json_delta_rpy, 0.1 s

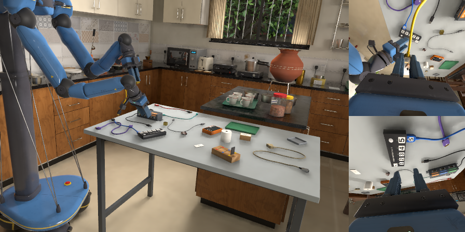R 658 -146 126, 35 44 -83, -78 63 0, 36. L 592 -83 295, 33 -27 -91, 64 77 0, 19. Base. Camera 812 -1526 556, 0 95 -30, 100 2 6

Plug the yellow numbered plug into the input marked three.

{"left": {"grip": 0.00}, "base": {"forward": 12.3, "left": 25.1, "turn_left": -2.4}}
